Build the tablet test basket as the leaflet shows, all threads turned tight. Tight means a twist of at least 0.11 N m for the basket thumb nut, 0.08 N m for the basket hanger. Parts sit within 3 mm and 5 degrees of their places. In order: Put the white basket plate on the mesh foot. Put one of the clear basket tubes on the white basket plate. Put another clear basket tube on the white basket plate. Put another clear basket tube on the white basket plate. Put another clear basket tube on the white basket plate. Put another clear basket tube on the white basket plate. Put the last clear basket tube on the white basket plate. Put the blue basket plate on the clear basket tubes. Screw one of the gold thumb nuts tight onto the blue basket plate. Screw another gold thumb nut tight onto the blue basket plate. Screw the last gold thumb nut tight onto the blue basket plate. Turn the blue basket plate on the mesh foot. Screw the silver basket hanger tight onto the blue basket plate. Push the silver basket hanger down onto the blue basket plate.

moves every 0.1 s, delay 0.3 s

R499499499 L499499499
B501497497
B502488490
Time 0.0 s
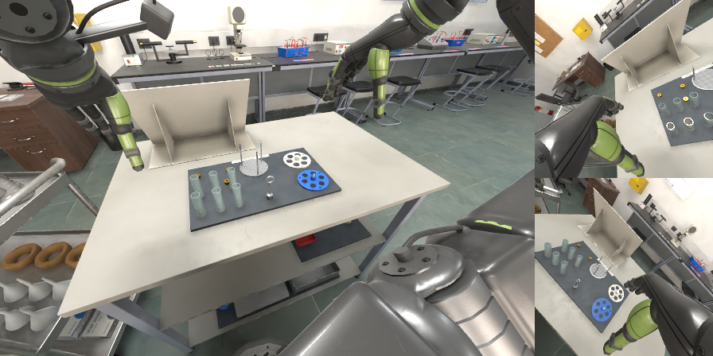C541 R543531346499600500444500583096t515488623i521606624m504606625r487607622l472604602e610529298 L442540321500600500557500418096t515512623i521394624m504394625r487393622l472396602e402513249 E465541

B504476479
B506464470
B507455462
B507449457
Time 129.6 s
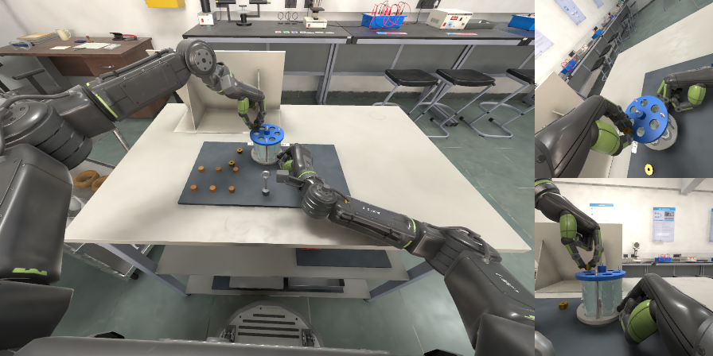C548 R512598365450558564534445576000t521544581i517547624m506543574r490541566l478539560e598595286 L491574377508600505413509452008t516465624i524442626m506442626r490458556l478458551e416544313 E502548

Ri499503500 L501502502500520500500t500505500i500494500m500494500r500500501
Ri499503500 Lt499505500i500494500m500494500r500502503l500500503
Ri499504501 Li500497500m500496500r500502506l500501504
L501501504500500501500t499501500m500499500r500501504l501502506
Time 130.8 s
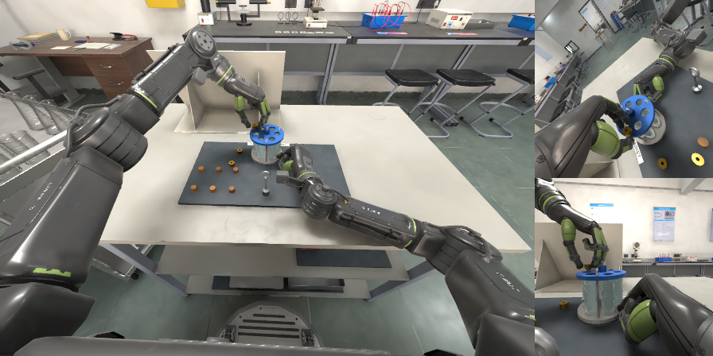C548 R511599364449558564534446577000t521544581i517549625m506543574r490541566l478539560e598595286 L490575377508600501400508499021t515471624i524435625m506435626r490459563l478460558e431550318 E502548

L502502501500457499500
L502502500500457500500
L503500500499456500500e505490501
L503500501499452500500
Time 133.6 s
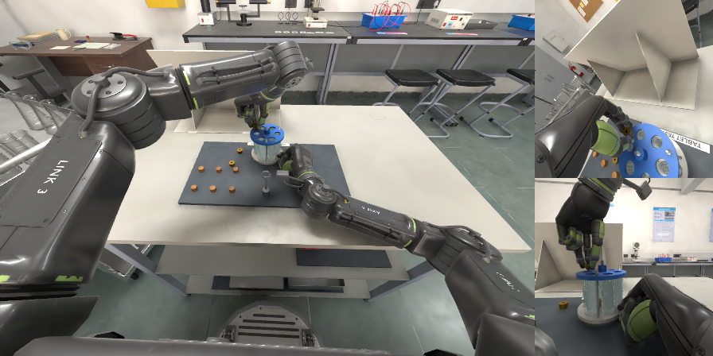C548 R511599365450558564534445576000t521544581i517550625m506543574r490541566l478539560e598595286 L491575377494600507565509425008t517468624i524444626m507444625r490459559l478459554e445535318 E502548

L501501502500551499500t499484494i497509496m500508496
L501501503500548499500r499499499
L501501503500545500500t499485495
R501506502 L501501503499543500500
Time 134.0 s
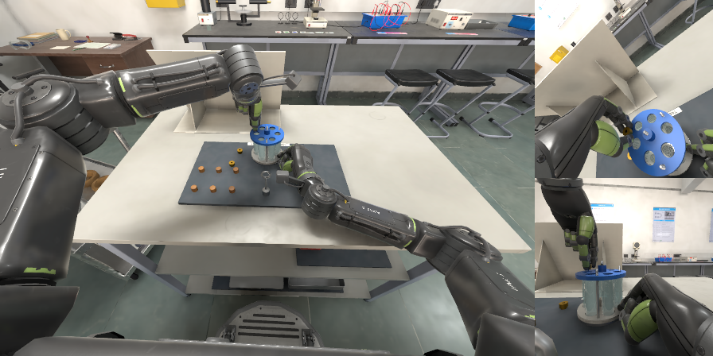C548 R511599364450558564534445576000t521544581i517550625m506543574r490541566l478539560e598595286 L491575377500600509495509400008t516467624i525444626m506444625r490458557l478458551e422536314 E502548

L501501504499542499500
L501501504499542499500t499492498i499505499m500504499
L501501504500544500500t500499500i500501500m500500501
L501501503500540500500t500502500i500498500m500498500e532513512
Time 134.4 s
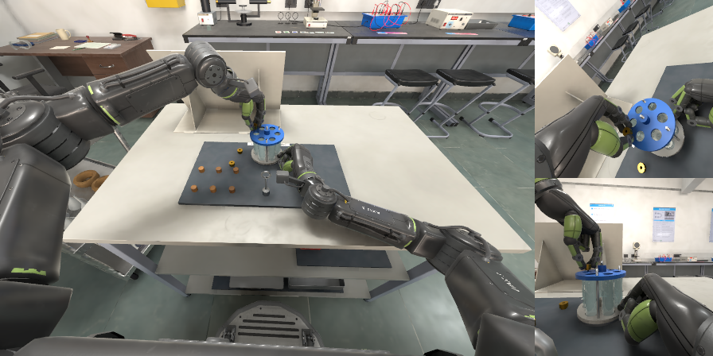C548 R511599364450558564534445576000t521544581i517550625m506543574r490541566l478539560e598595286 L491575377505600507434508426008t516467624i524444625m506444625r490458556l478458551e414543312 E502548

L502502502499524500500t500504499i500497499m500496499
L502502502499503500500t499505500i500494499m500491499r500501502l500501501
Ri499503500 L502501502500479501500t499505500i500493499m500491499r501503503l501502505
L502502502500462501500t499500500i499495500m500494500r500502506l500501503
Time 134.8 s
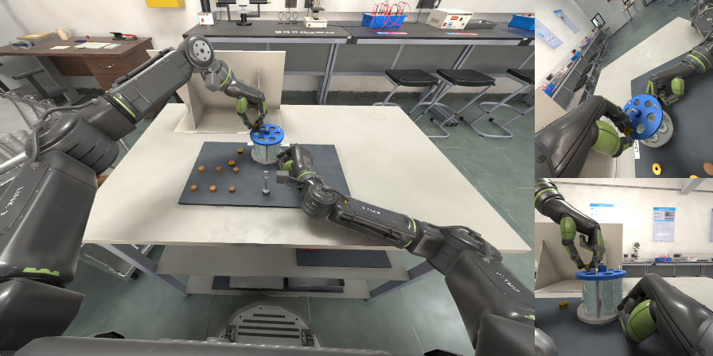C548 R511599364450558564534445576000t521544581i517550625m506543574r490541566l478539560e598595286 L491575377509600503403509477011t517469624i524442626m506444626r490458556l478458551e423550316 E502548

L502501502500457500500t499498500i499499500m500499500r500501504l501502504e474487490
L503500502499458500500r500500503l501502503
Ri499503500 L503501502499458500500r500500502e495476496
L504501503500457500500r500500502l500500502
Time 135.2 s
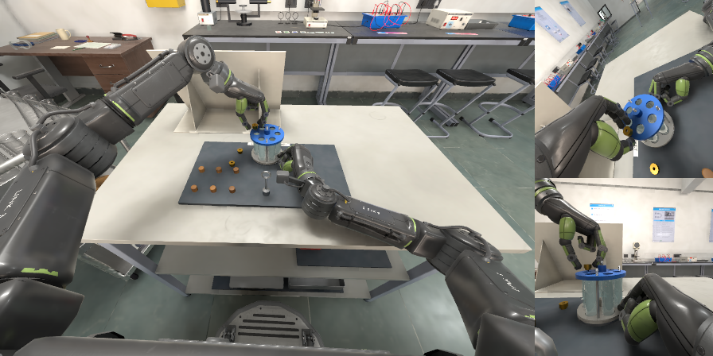C548 R511599364450558564534445576000t521544581i517550625m506543574r490541566l478539560e598595286 L491575377507600504411509456023t516473624i524435625m506434625r490460559l478460554e418550314 E502548

L503501503500455500500r500500502
Ri499502500 L503501502499451500500r500500502l500500501
L503500503500449500500r500500502l500500502
L503501503500448500500e546486510
